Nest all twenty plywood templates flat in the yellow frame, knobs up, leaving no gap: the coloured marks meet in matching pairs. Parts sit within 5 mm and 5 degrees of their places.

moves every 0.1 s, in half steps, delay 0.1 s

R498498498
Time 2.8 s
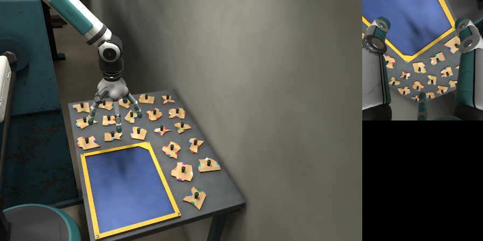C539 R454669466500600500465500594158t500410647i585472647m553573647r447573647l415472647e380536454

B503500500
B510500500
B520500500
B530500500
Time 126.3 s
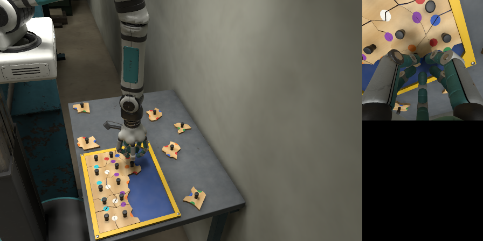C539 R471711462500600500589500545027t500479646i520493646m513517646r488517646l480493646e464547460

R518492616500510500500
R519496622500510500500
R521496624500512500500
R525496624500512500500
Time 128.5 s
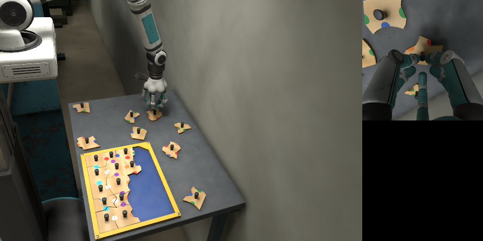C539 R485711545500600500598500520027t500478647i520493646m513518646r487517646l479493646e449557517

hold
hold
R498514498
R498530498
R498536498
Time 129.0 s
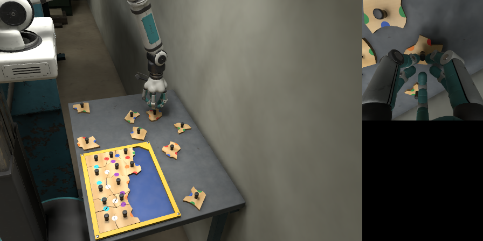C539 R485712545500600500598500520027t500478647i520493646m513518646r487517646l479493646e449558517

R498534496t500502500i499501500m500499500r501499500l501500500
R500524496t500505500i496502500m497496500r503496500l505501500
R498512498t500505500m495494500
R498502498t500505500i496501500m497497500r503496500l505502500
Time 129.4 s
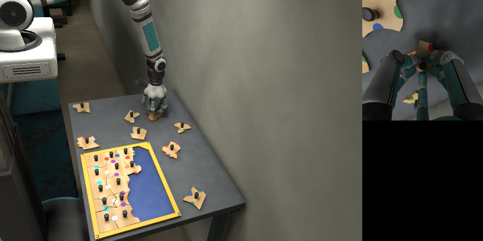C539 R485719545500600500598500520024t500480647i519494646m512517646r488516647l481494647e451564518

Rt500505500i495501500m497496500r503496500l505502500
Rt500504500m498496500r503496500l505502500
R500494498t500503498i497501498m498497498r502497498l504501498
R500478498t500507495i491503494m494491494r506492494l510503494
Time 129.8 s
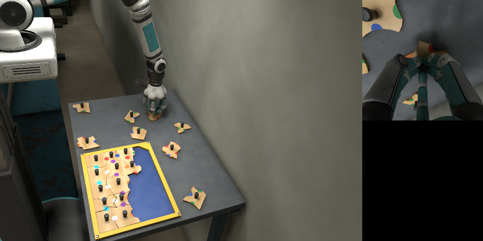C539 R485720545500600500598500520013t500486647i515495647m509512647r491512647l486495647e451565518

R498458494t500511493i485505490m491487490r509487490l514505490
R496444478t500509495i489504493m493490493r507490493l511504493
R495442454500502500500t500510495i488504493m492489492r508489493l512504493
R496458421500504500500i487504492r508489492l512504492
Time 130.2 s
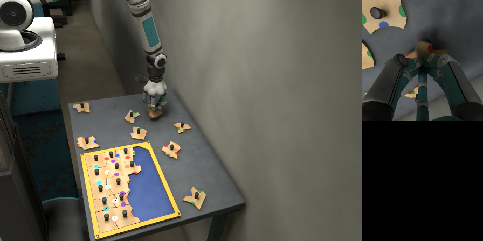C539 R485712543500600500598500520011t500487646i513496645m508511646r492511646l488496645e450557516

R494478393500506502500m491488491
R491492375500506502500t500510494
R491498369500506500500
R491498369500506500500
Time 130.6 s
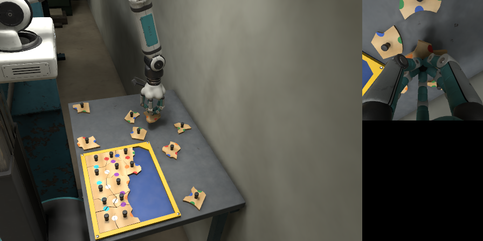C539 R483707522500600500599500517010t500487646i513495645m508511646r493511646l488496645e454548505

R489498369498506500500t500511493i485505491m490487490r509487490l514504491
R489498369498506500500t500513492i483506489m489485488r510485488l516505489
R489500369500506500500t500514491i481507488m487483486r511484487l518505488
R491498369500508500500
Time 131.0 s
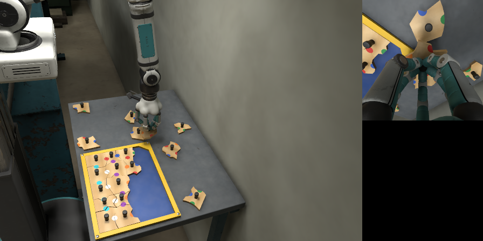C539 R482707494500600500599500512010t500487646i513496645m508511645r493510645l488496645e460545487

R491498369498508500500
R491498369498506500500i482506488
R491500369500506500500
R493502375500506500500
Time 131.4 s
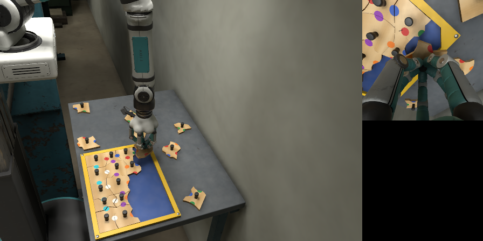C539 R480707465500600500600500507010t500487646i513496645m508511645r493510645l488496645e463544465

R492504385500506500500
R494506411
R496508440498502500500
R496506472498502500500
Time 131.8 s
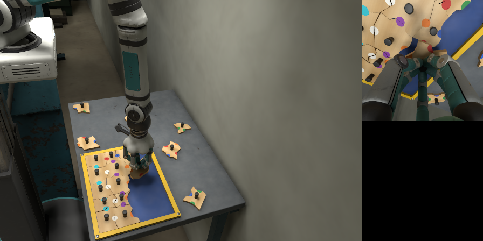C539 R479708441500600501600500503010t500487646i513496645m508511645r493510645l488496645e461545445

hold
hold
hold
hold
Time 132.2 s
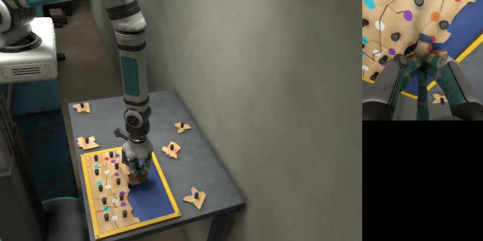C539 R478709438500600500600500502010t500487646i513496645m508511645r493510645l488496645e461546442

hold
R498498502
hold
hold
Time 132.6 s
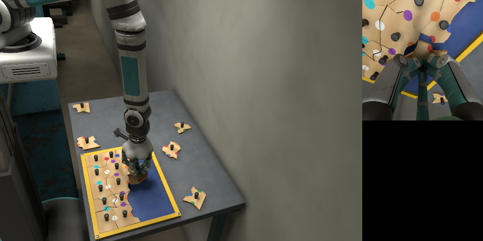C539 R478709438500600500600500502010t500487646i513496645m508511645r493510645l488496645e461546442

hold
R498516500500506500500
R498534500500512500500
R498538500500510500500
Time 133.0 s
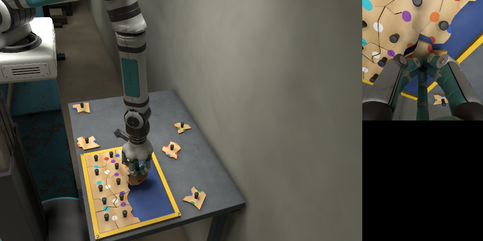C539 R478711438500600500600500499010t500487646i513496645m508511645r493510645l488496645e462547442

R498530500
R496522500
R494516502
R494512502
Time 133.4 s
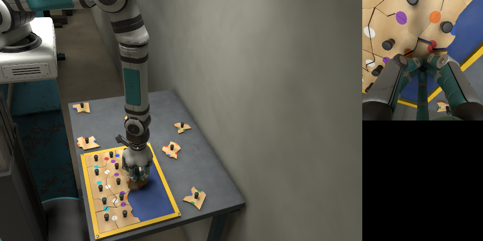C539 R478718438500600500600500496010t500487646i513496645m508511645r493510645l488496645e464554442

R496508502
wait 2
Rt500511494i486505491m490487490r509488491l513503492
R496502500t500504498i495502497m497495497r503496497l505501497
Rt500499500i501500500m501500500r499500500l499500500
hold
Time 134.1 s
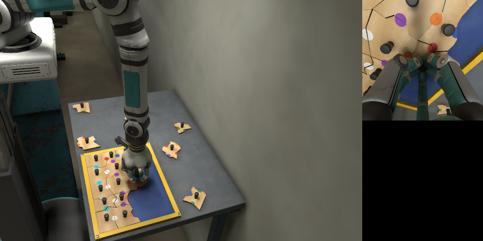C539 R477719438500600500600500496012t500486646i514496645m508512646r492511646l487496645e464556442

Rt500499500m500500499r500500499
R498498500i501500500m500501500r500501500l499500500
R498478500t500497500i503499500m501502500r499502500l497499500
R498460502500502500500t500494500i505498500m503505500r497505500l494498500
R503456510500512498500t500494500i505498500
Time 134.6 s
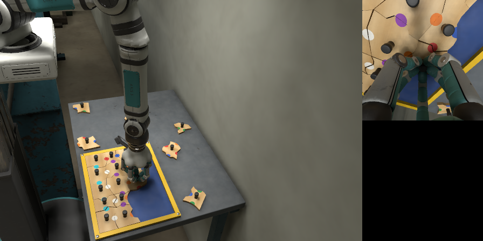C539 R477718438500600500600500496015t500485646i515495646m509513646r491513646l486495646e464554442

R511464521500528500500i503499501m502503501r497504501l496499501
R522476534500548500500m501501501l498499501
R529486544500566500500i501500501r499501501
R532494552500576500500
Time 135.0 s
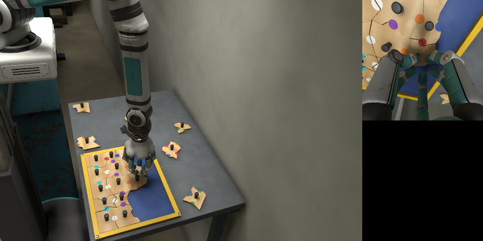C539 R480710442500600500597500475026t500479646i520493646m512517646r488517646l480494646e463548446

R536496555500580500500
R536498557500582500500
R536498557502584500500
R534498557502584498500
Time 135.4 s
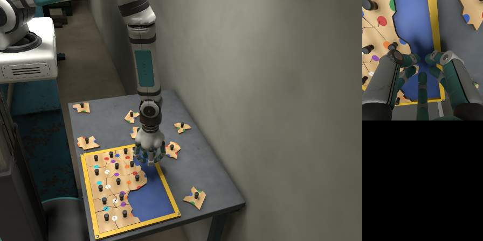C539 R488710454500600499567500425027t500479646i520494647m512517646r487518647l480493646e464548457

R536498555500582498500
R536498555500582500500
R536498555500584500500
R536498555500584498500
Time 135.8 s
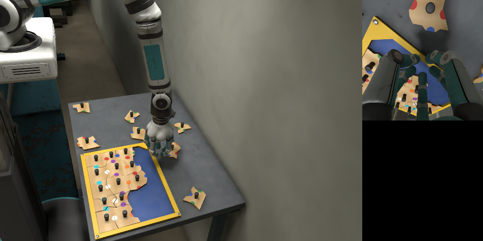C539 R496710467500600500510500401027t500479646i520494647m512517646r487518647l480493646e465550466

R536500555500582498500
R534500553502578500500
R531500548502572500500
R523502538500556498500
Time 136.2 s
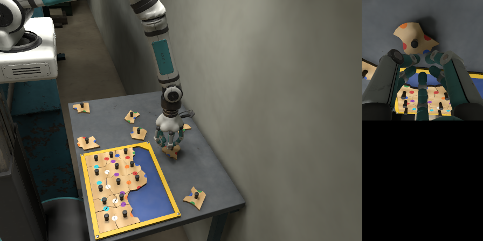C539 R505710479500600500451500413027t500479646i520494647m512517646r487518647l480493646e466553474

R514504525500538498500
R507502511500520500500
hold
hold
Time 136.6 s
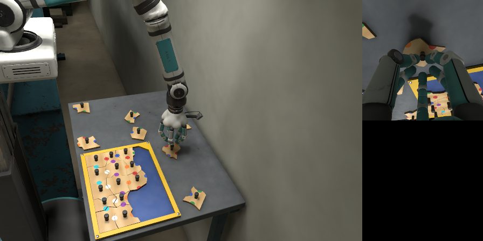C539 R508711485500600499427499432027t500479646i520494647m512517646r487518647l480493646e466555478

R498498498
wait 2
R498514500
R500530500
R500536500
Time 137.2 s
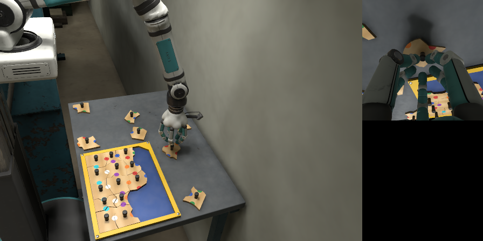C539 R508712485500600500426499432027t500479646i520494647m512517646r487518647l480493646e467557478

R498534498i498500500m499499500r501499500l501500500
R498524498t500504500i495501500m497496500r503496500l504501500
R498512498t500508500
Rt500504501i495502500m497496500r503496500l504502500
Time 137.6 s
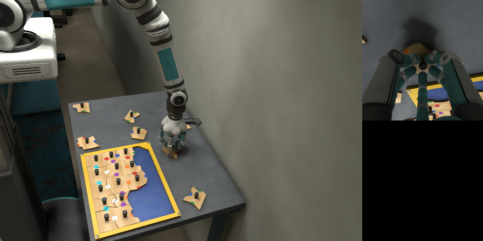C539 R508719485499600499427499432024t500480646i519494647m511516647r488516647l481494646e468563478

Rt500504500i495502500m497496500r503496500l504502500
Rt500503500m498496500r503496500l504502500
R498496500t500502499i497501498m498497498r502497498l503501499
R498478500t500507496i489504493m494491493r506491493l510503494
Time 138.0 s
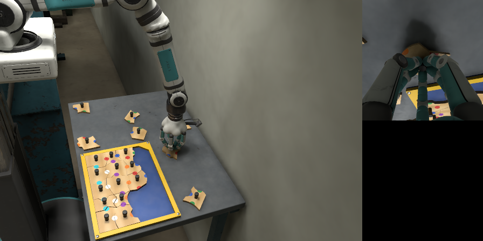C539 R509720485500600500427499432014t500485647i514495647m508512647r491512647l485495647e468564478

R498458496502498498500t500512492i483506488m489485488r511485488l517505488
R495444488502488498500t500513492i482506488r511485488l517505488
R488444475500476500500t500514492i481506487m488484488r511484488l518506488
R483458459500456502500m488484487r511484487l518506488
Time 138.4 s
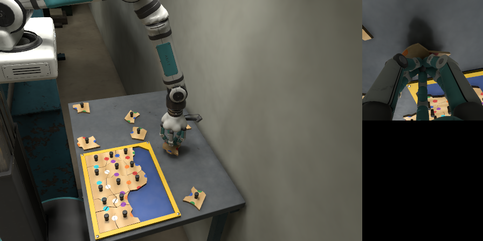C539 R508712484501600500429501429010t500487645i512496646m508510646r492511646l487496645e467557477

R476478444500440502500i481507487
R473492434500432500500
R471498432500428500500
R471498432500426500500
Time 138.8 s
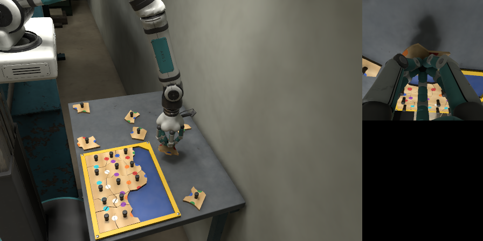C539 R504707473500600500463500407010t500487646i512496646m508510645r493511645l487496645e465550470

R471498432498424500500
R471498430498424500500
R469500432500426500500
R469498432500426500500
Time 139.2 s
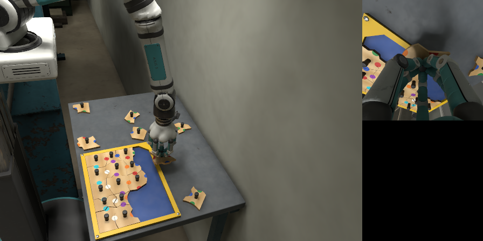C539 R498707458500600500519500402010t500487646i512496646m508510645r493511645l487496645e464548460

R471498432500424500500
R471498432500424500500
R471498432498426500500
R471498432498426500500t500514491m487484487r511484488l519505488
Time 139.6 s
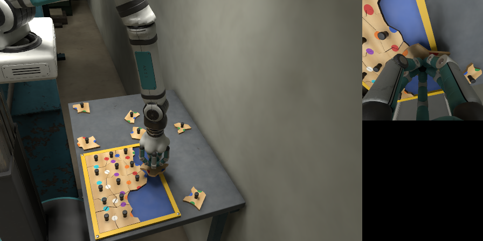C539 R491707443500600501568500427010t500487646i512496646m508510645r493511645l487496645e463546448

R471498434500426500500
R471500436500428500500
R472504440498434500500
R479508454498448500500
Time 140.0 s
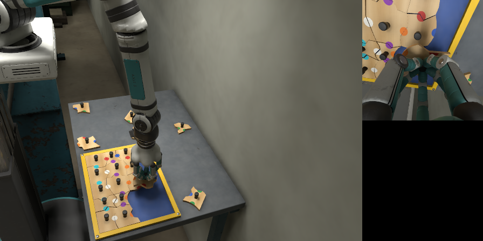C539 R485707429500600501596500473010t500487645i512496646m507510645r492511645l487496645e459546437

R486508471500466500500
R493506485500482500500
hold
R498498502498500500500
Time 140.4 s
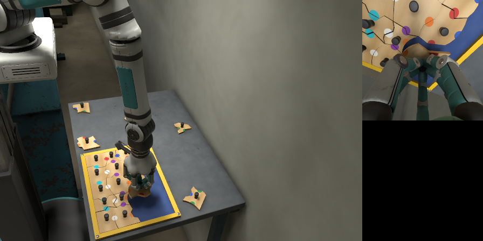C539 R483709421500600501600500501010t500487645i512496646m507510645r492511645l487496645e458548431

hold
hold
R496516500500506500500
R496534502500510500500
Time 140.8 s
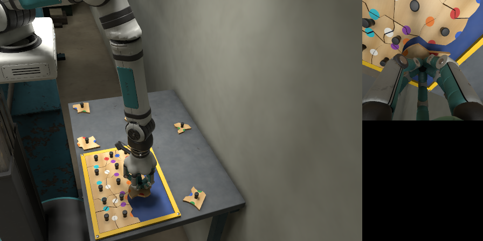C539 R483709421500600500600500502010t500487645i512496646m507510645r492511645l487496645e458548432

R496536502
R498530500500502500500
R496522500
R494516502
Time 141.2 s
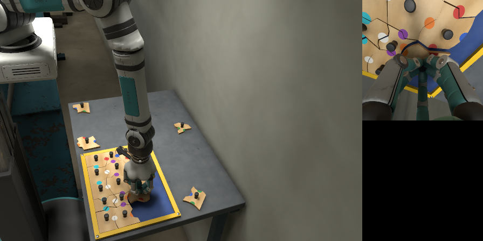C539 R482716421500600500600500497010t500487645i512496646m507510645r492511645l487496645e460555431

R494510502
R494508502
hold
hold
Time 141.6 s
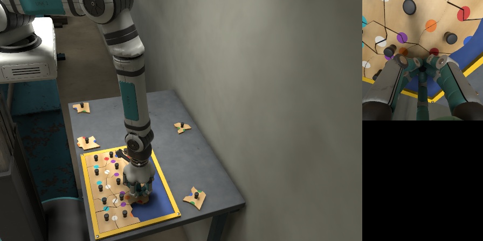C539 R482719422500600500600500497010t500488645i512496645m507510645r492511645l487496645e461557430

hold
R498502502t500507496i490503494m493492494r506492495l510503494
Rt500499500i499500500m500499500r500499500l501500500
Ri501500500m500501500r500501500l499500500
Rm500501500r500501500
Rt500500499i501500499m500501499r500501499l500500499
R498498502t500499499m501501499r500501499l499500499
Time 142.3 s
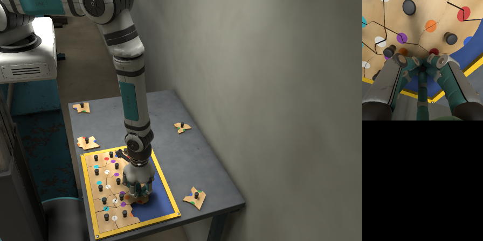C539 R482719422500600500600500497013t500486646i513496646m508512646r491512646l485496646e461557430

R496478500t500495500i505498500m503504500r497504500l496498500
R494458502t500493501i507498501m504505501r496505501l494498501
R483456515t500495501i505498501r497503501l495498501
R465464534i503499501
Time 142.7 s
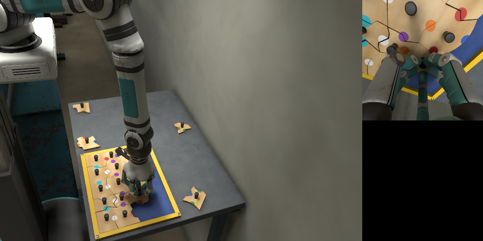C539 R481715422500600500600500497022t500481646i517494646m510515646r489516646l482494646e460553431

R442476558500502500500
R422486579
R409494592
R403496595
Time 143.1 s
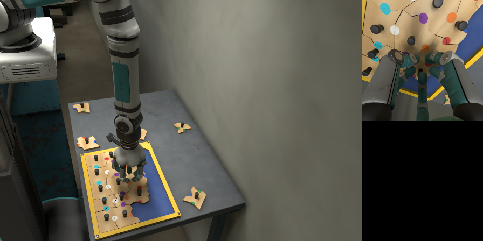C539 R470710434500600500600500496026t500479646i520494646m512517646r488517646l479493646e460546437

R401498597500502500500
R403500597
R403500597502502500500
R403498595
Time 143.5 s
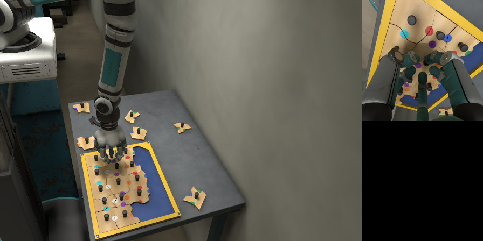C539 R449710455500600499600500495026t500479646i520494646m512518647r488517646l479493646e463547453

R412498586
R420500576
R427500569502502500500
R433500563
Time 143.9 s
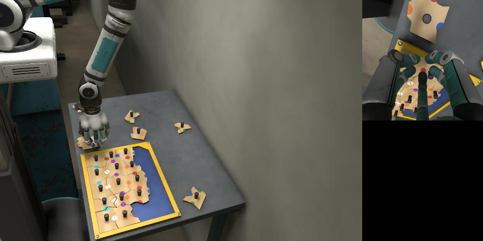C539 R430710474500600499600500494026t500479646i520494646m512518647r488517646l479493646e464552481

R448504548
R466506532
R483504515
hold
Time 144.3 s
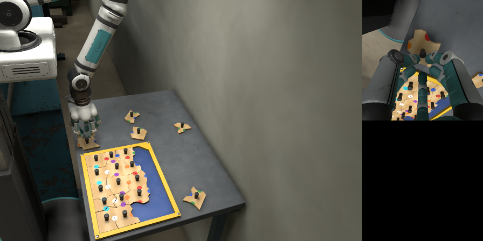C539 R419711485500600499600500494026t500479646i520494646m512518647r488517646l479493646e456556507

hold
hold
hold
hold
